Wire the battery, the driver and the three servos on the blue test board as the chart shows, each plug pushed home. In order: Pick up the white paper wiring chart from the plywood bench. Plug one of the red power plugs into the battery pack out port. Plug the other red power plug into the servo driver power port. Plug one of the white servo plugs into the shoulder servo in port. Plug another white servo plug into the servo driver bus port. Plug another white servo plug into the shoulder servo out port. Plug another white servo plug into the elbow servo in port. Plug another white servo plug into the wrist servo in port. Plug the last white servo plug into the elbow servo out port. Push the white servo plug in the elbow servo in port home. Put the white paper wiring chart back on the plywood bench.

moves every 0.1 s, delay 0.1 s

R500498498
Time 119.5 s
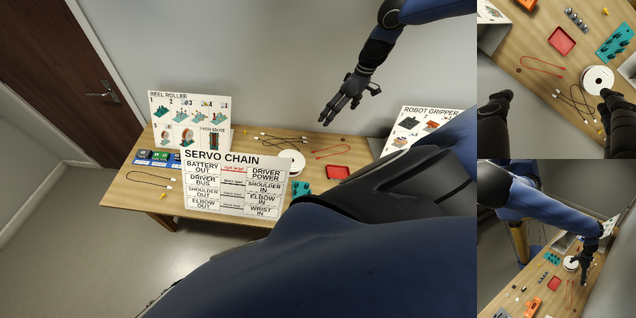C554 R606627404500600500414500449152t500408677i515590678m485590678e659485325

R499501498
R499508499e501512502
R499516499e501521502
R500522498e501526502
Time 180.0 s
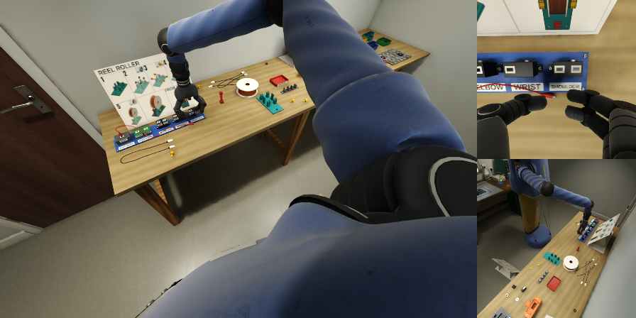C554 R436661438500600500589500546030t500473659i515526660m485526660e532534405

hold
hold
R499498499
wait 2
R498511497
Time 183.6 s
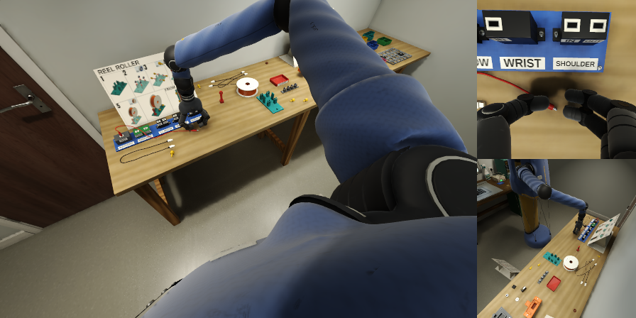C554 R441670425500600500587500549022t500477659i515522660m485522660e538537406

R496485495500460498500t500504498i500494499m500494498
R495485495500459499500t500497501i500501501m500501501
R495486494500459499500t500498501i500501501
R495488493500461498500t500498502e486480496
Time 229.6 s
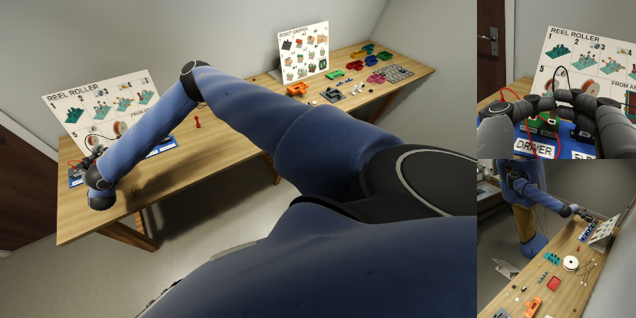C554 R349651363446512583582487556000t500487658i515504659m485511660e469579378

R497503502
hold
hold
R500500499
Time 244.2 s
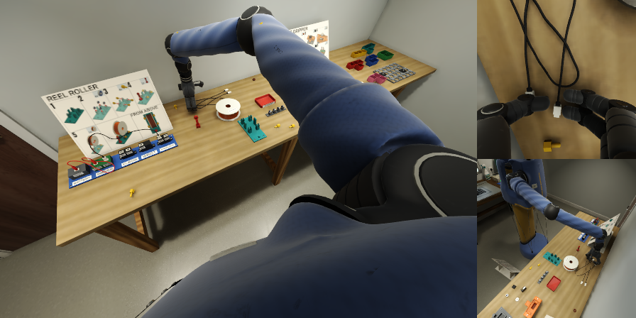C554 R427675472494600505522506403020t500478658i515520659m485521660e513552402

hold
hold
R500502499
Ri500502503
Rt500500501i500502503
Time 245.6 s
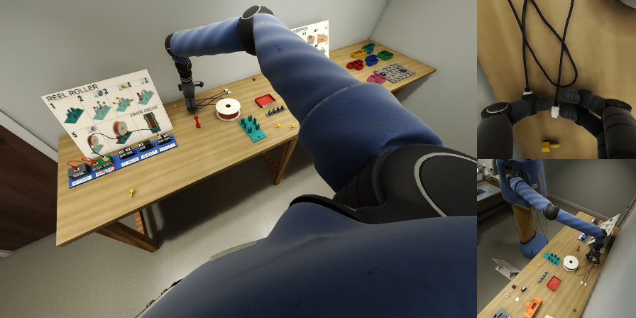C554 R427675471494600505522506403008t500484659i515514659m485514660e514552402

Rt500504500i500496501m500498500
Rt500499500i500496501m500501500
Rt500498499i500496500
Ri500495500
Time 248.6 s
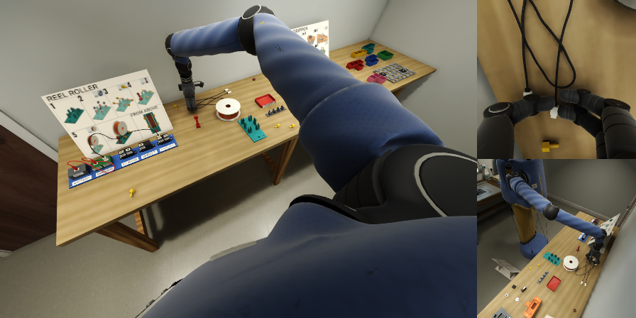C554 R427675471494600505522506403004t500486659i515513660m485513660e514552402

Ri500495500
Rt500500499i500501500m500499499
Rt500503499i500501500m500497499
Rt500504498i500500499m500496498
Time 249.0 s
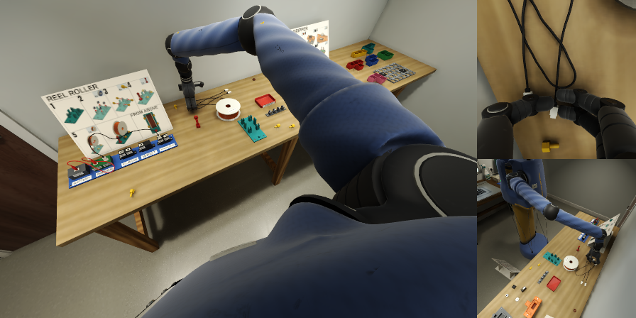C554 R427675471494600505522506403004t500485659i515508659m485513660e514552402

Rt500503499m500497499
Rt500503499m500497499
hold
Ri500499500
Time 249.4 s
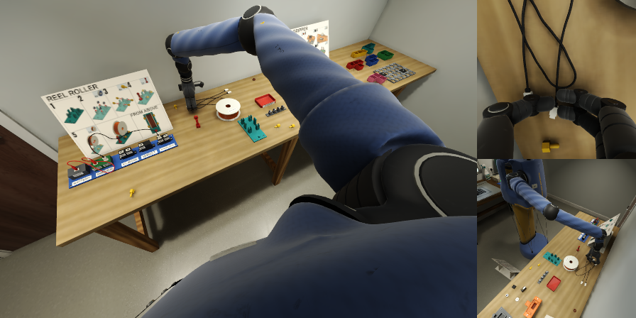C554 R427675471494600505522506403002t500486658i515509659m485512660e514552402

hold
Rm500496499
Rt500505497i500498499m500495498
R500498498t500506497i500497499m500494498
R500495498m500493497
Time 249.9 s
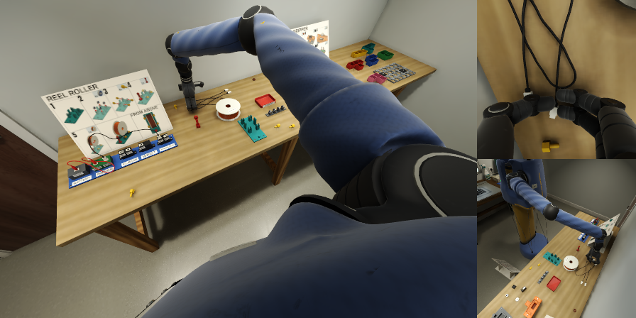C554 R427675471494600505522506403001t500486658i515508659m485512660e514552402

R500490499t500507496i500497498
R500486499t500508496i500496498m500492496
R500484498m500491496
R500485498t500508495
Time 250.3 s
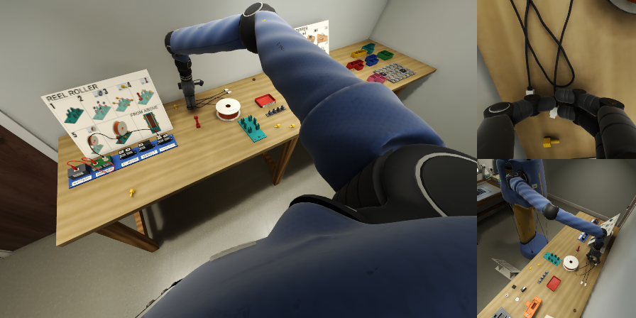C554 R427673471494600505522506403000t500487658i515506658m485512661e515550402

R501489499
R501494499
R500496499
hold
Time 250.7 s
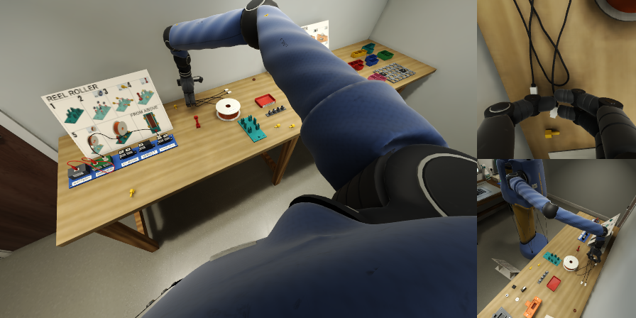C554 R427668471494600505522506403000t500487659i515505658m485513661e516547403

hold
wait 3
R501498498
hold
hold
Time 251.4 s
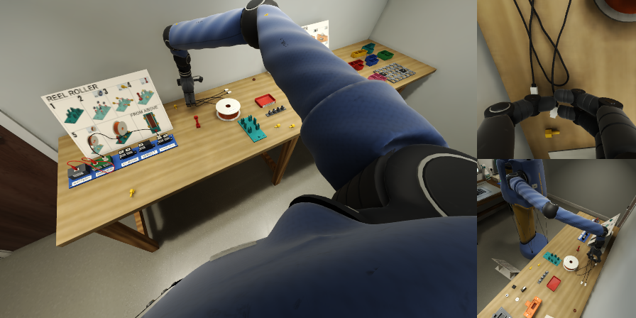C554 R428668471494600505522506403000t500487659i515505658m485513661e516547403

hold
R500487498503497501500
R500475496507492502500
R500463492513483504500e543482507
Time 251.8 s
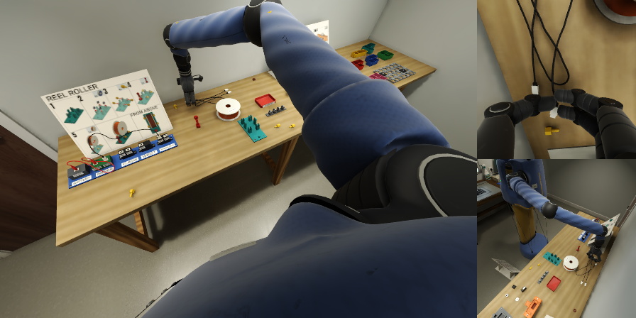C554 R428665471493599508525509404000t500487659i515505658m485513661e518546403

R498457485517476505500e555480506
R496460473521473504500e558487504
R491469460524472503500e551494502
R488480452526472500500
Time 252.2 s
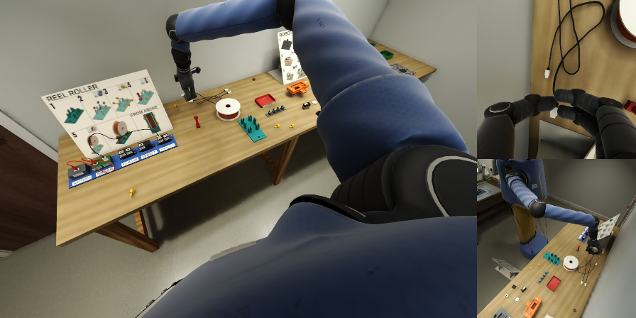C554 R426649463480593530555536425000t500487659i515505658m485513661e540536406

R486491447526472498500
R486498444527473496500
R487500444529474494500
R487500445530477492500
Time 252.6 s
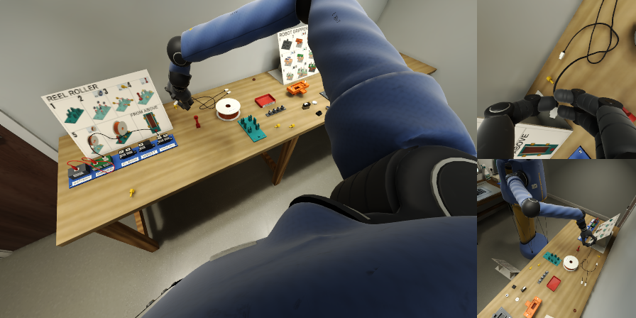C554 R421644442465577554578555472000t500487659i515505658m485513661e551532406

R487500445531479491500e473498500
R486500445532480489500e459497499
R487500446532483488500e447500497
R489501453528487489500e447510497
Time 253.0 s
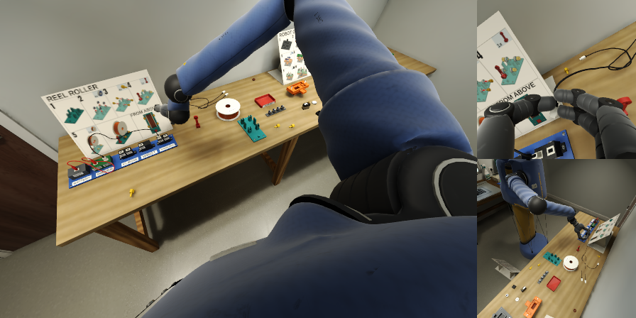C554 R415643419454553571587544523000t500488659i515505658m485512661e540530406

R490501462524491490500e459529498
R492502468521494491500e476553500
R491504470522495492500e489566501
R489512471525495490500e483567496
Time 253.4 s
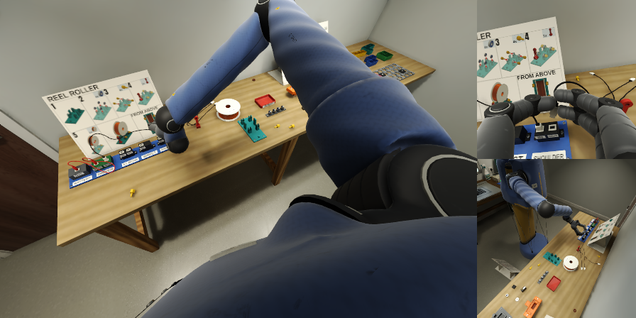C554 R412644404450533580586520546000t500488659i515505658m485512661e525544405

R487519475528495488500e465556490
R488518489524496489500e459526488
R492517507517498492500e464506491
R497512513510499495500e475496493
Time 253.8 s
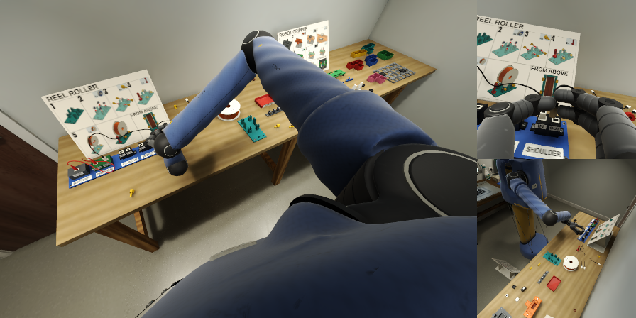C554 R408650398448513584584489554000t500487659i515505658m485512661e516566402

R499506509e484494497
Re493495498
hold
R500499499
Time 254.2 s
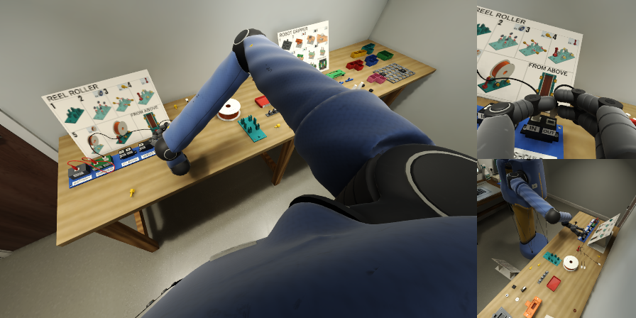C554 R408652402447509584583483554000t500487659i515505658m485512661e509564401

hold
hold
R499499498
hold
hold
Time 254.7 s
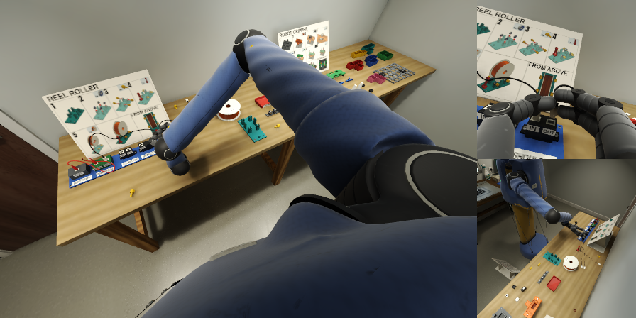C554 R408653402447509585583484553000t500487659i515505658m485512661e510565401

R499499498
hold
hold
R500499498
hold
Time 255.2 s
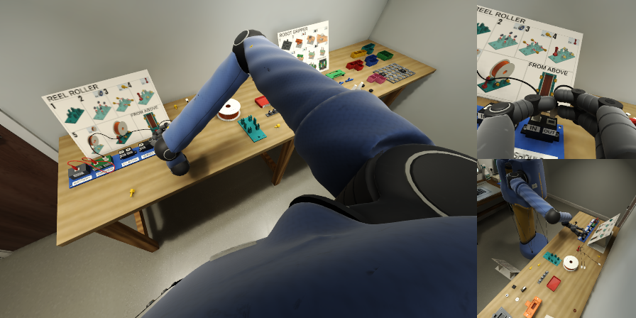C554 R407653402447509585583484553000t500487659i515505658m485512661e509565401

R499501498
R499504498500500498500
R499506499
hold
R500500498
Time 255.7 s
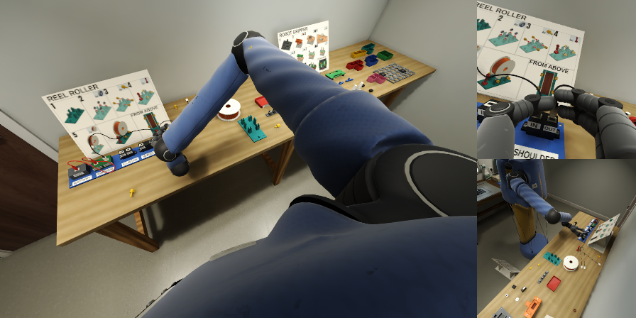C554 R407655402448510585583482553000t500487659i515505658m485512661e508566400

R500499498
hold
hold
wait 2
R500500499
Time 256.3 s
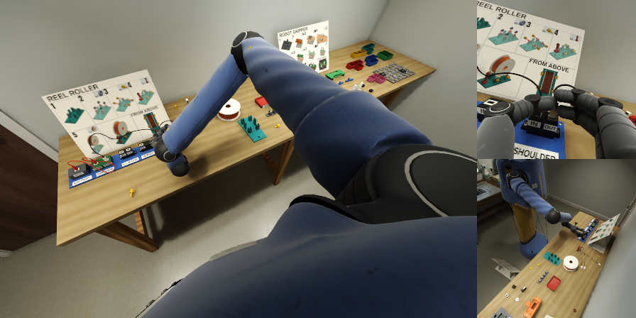C554 R407655402448510585583482553000t500487659i515505658m485512661e508566400

R500501500
R499501500
R499501500
hold
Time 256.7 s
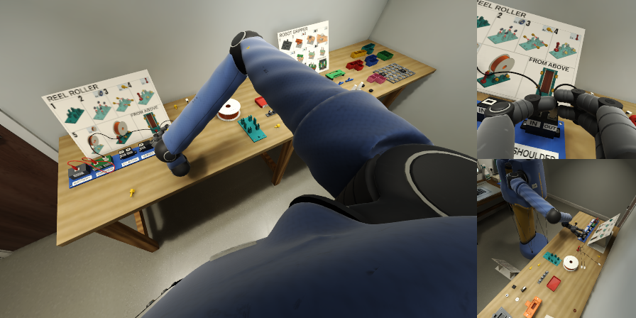C554 R407656402448510585583482553000t500487659i515505658m485512661e507565400

R499500499
R499500499
R499500499
R500501498
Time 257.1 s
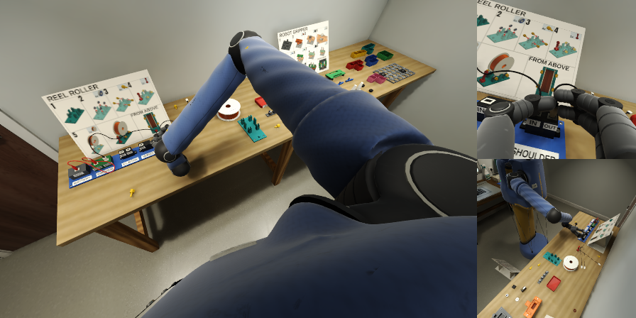C554 R407657403448510585583482553000t500488659i515505658m485513661e506565400

R500502498
R500501498
hold
hold
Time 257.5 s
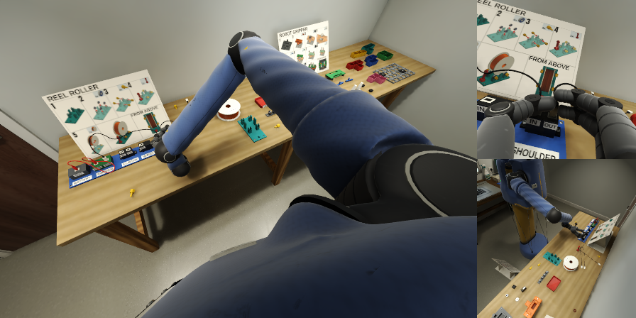C554 R407657403448510585583482553000t500488658i515505658m485513661e506565400

R499502497500502500500
R499504497500503500500
R501506497500503500500
R500507498500500500500
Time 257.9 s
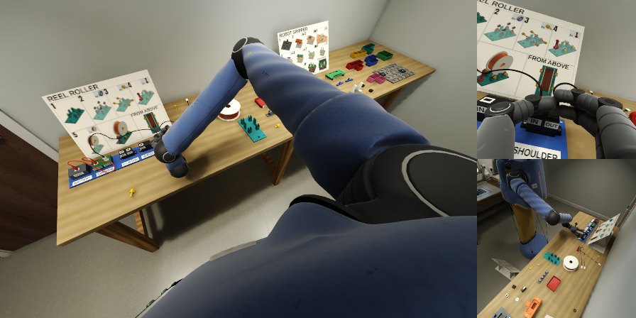C554 R407658403450510586584482551000t500488658i515505657m485514662e508570400

R500507497500496500500
R500503499501494500500
R501501499500495499500
R501501499500497499500
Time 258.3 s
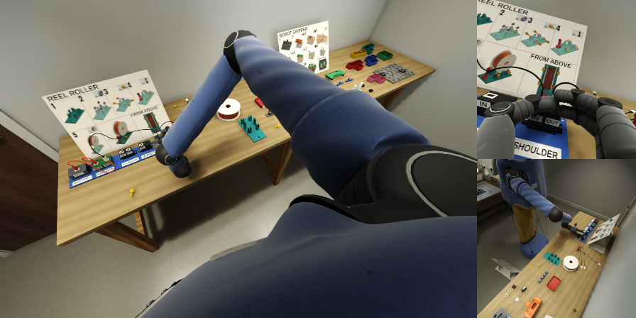C554 R407659402445509583581482556000t500488658i515504657m485514662e502564399

hold
hold
R501503500
R502504500
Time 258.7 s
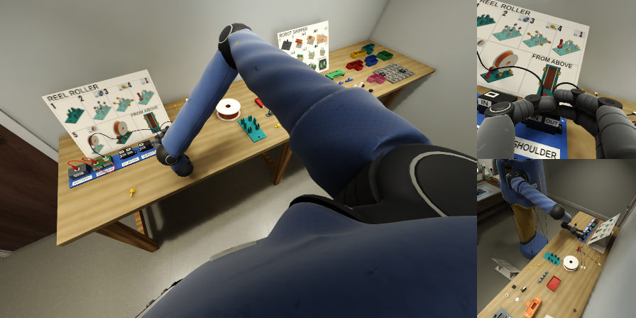C554 R407659403444510582580482557000t500488658i515504657m485514662e499560398

hold
R502505499
hold
hold
R501503499
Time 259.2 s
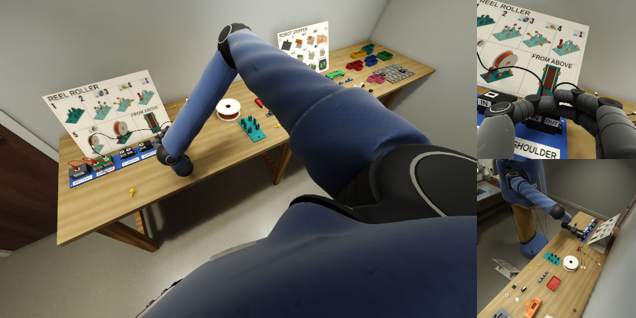C554 R407660403444510582580482557000t500488658i515504657m485513662e499560398

R500501499t500508496i500498500m500489495
R500500498t500504497i500502500m500493496
Rt500497500i500509502m500500498
Rt500492501i500514502m500504498
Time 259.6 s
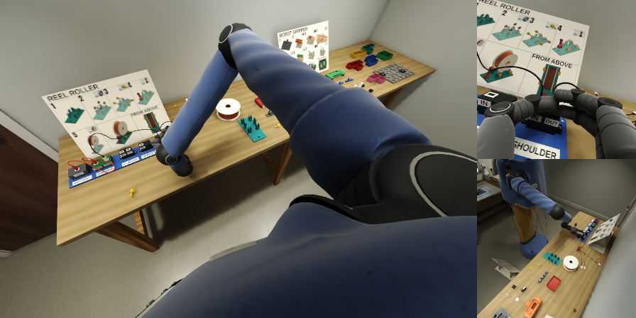C554 R407659403444510582580482557000t500488658i515505658m485513662e499560398

Rt500491501i500513502m500506498
R500500498t500491501i500508501m500505500
hold
Rt500495501i500501500
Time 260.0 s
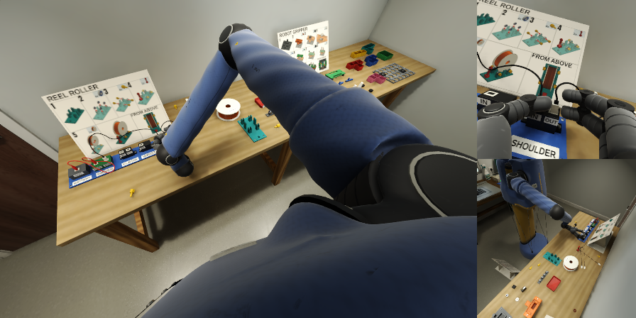C554 R407660402444510582580482557016t500480658i515519660m485518660e499560398

R499499499500500500500
Rt500497502
Rt500498502
hold
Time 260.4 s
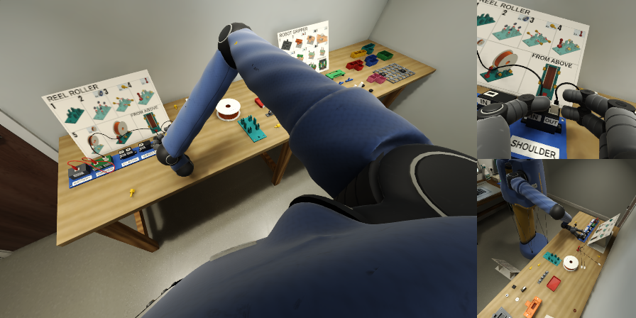C554 R407660403444510582580482557018t500478658i515519660m485519660e499560398

Rt500499502
R500499498t500497502i500502500m500502500
R501498496
R503497493
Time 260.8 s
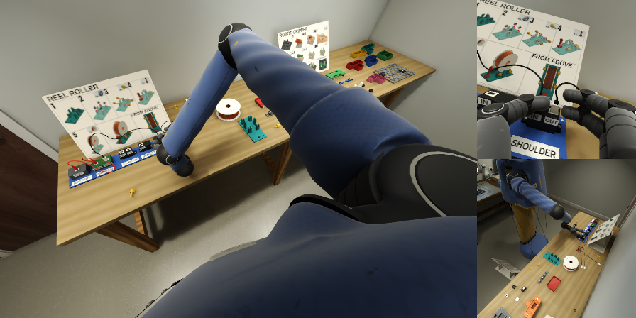C554 R407660402444510582580482557020t500478659i515520660m485519660e499560398

R506496489
R509495486t500502499
R511492482499500501500
R512488479496500501500
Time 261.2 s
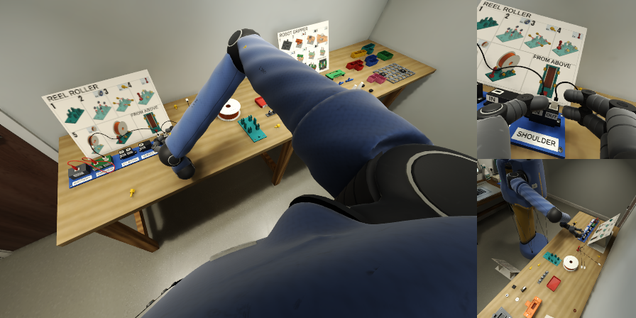C554 R410658398444511582580482557022t500476660i515521660m485520660e505564399

R511481479490501503500
R511477483484502505500
R510473497475504507500
R508473510467506510500
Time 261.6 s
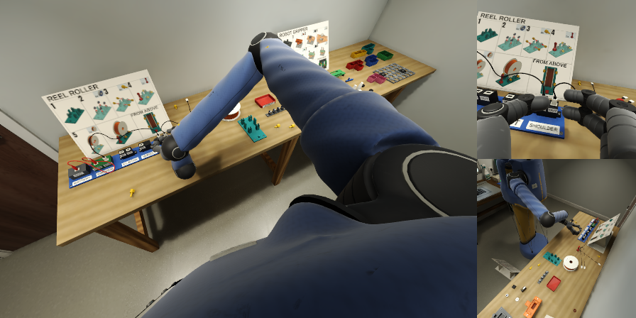C554 R416650391446524581583497556021t500478659i515521660m485520660e522567403

R509477520463509511500e543434508
R510484524463511510500e552448505
R510489525464514509500e550468502
R511491529464516508500e550483500
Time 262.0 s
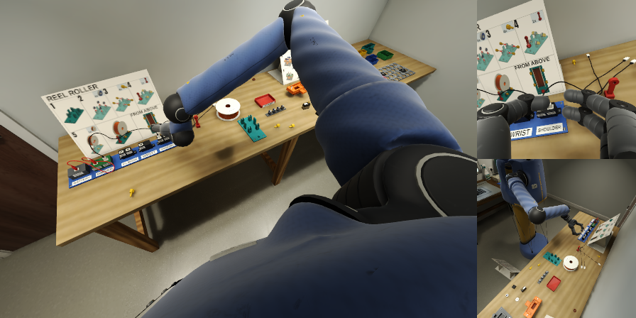C554 R420644401451555568587535535021t500478659i515521660m485520660e542550407

R513495531465520508500
R515497531466523507500
R513494532468526506500
R513496531470529504500
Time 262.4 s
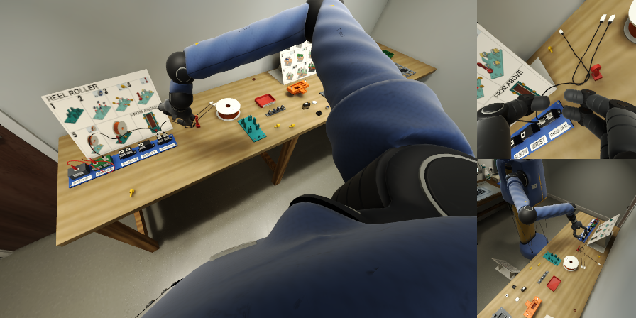C554 R426642414462580546585550484021t500478659i515521660m485521660e557544407

R513497530473532503500e500498500
R512497530476535502500
R512497530479537501500
R513498530481539500500e483494501
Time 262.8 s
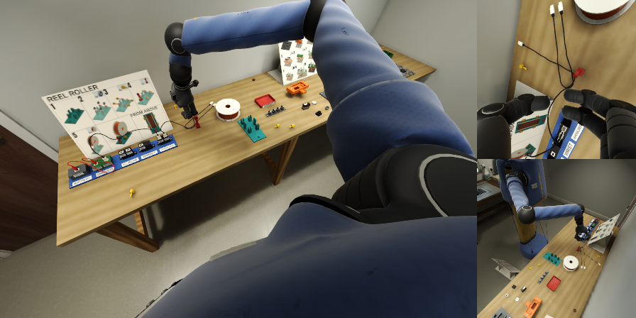C554 R431643427476593527560536429021t500478659i515521660m485521660e559544407

R513498530484541499500e480479500
R513497530487542499500e477472499
R513497529490543498500e473471498
R513496529492543498500e471465496
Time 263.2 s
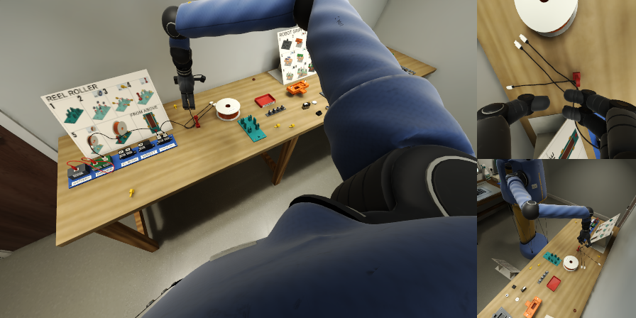C554 R437643440489598514506515401021t500478659i515521660m485521660e551536406

R513497530494544498500e472474496
R514497530495545498500e474487497
R514498529497545498500e475500499
R513499529498545498500e477501498
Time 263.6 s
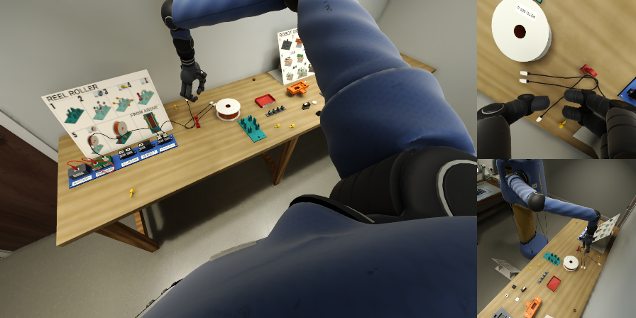C554 R444642454500600507443506418021t500478659i515521660m485521660e541525405

R513502528498545499500e476505499
R513502528499546498500e475506498
R513509525500545498500e474513499
R510515523501545498500e474524500
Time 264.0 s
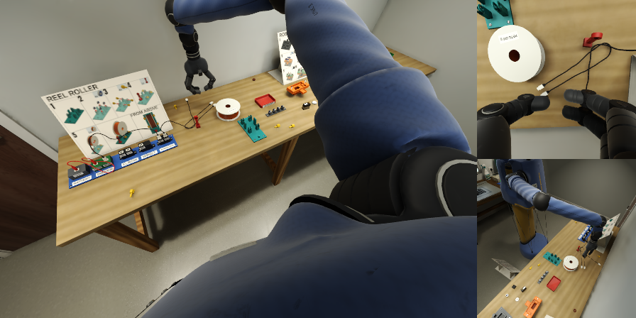C554 R449644466506600502404506473021t500478659i515521660m485521660e532526404

R509522518502545498500e476528500
R506526512502543498500e476526499
R503522506502533499500e480522499
R501516501502521499500e488521500
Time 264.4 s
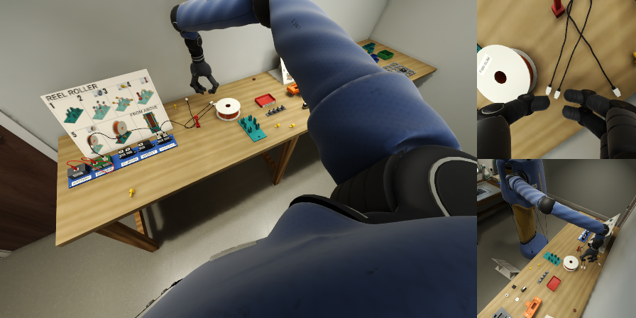C554 R453654474509600498408509537021t500478659i515521660m485521660e523534403

R501510499501511499500e492516500
R501505498501504500500
R500500499
R500499499
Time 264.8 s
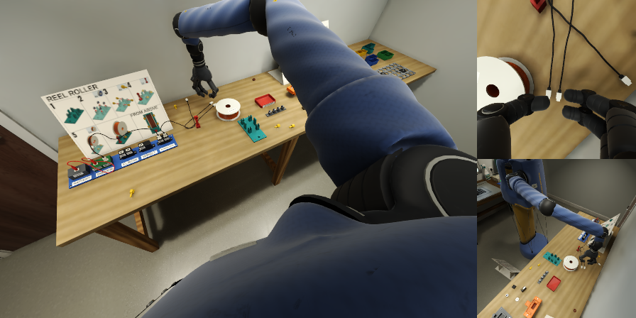C554 R453659474509600498414509550021t500478659i515521660m485521660e522539404

R499499498500500500500
hold
R500498498
hold
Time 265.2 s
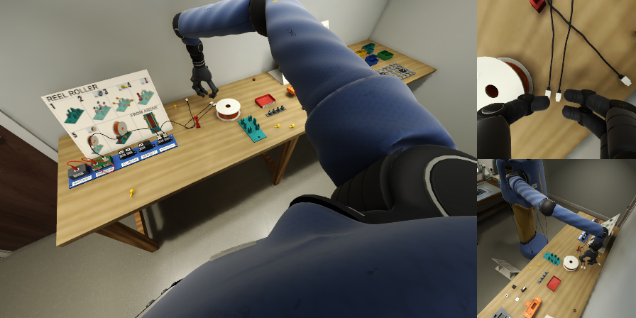C554 R453659474509600498414509550021t500478659i515521660m485521660e521539404

hold
hold
R500498499
R500497499
hold
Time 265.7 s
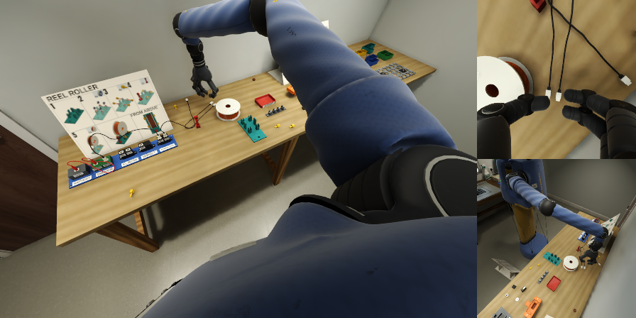C554 R453659474509600498414509550021t500478659i515521660m485521660e522539404

hold
hold
R492495500500495500500
R483491502501488501500
R471489503501476501500
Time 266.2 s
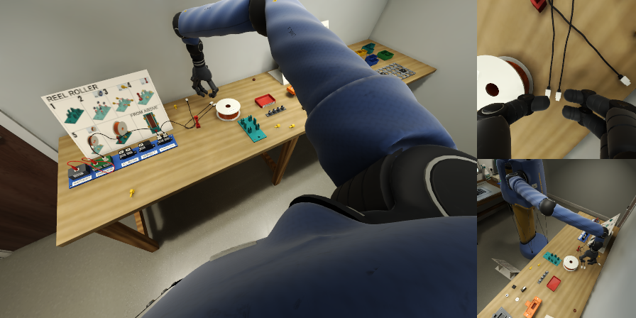C554 R450658475508600498411508546021t500478659i515521660m485521660e518538403

R464489505502466502500
R459490507502461504500
R460492508501462506500
R460496507502468505500
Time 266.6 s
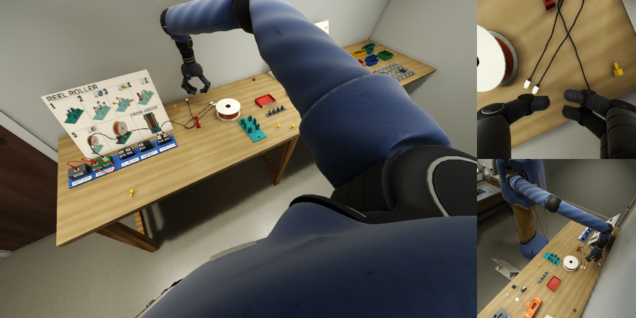C554 R437655478505600503400504504021t500478659i515521660m485521660e509536400

R461500507504474504500
R470506504504480502500e468520490
R481510502503485500500e473526490
R491510500501491500500e480523494
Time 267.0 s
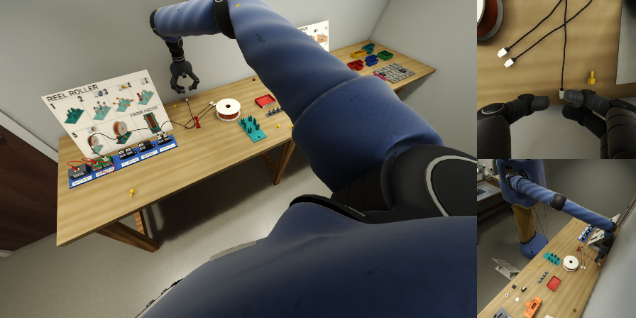C554 R421656481497600506407500464021t500478659i515521660m485521660e497540396

R498508498e488519497
R500499499e492510497
R501499497501500500500e493509498
hold
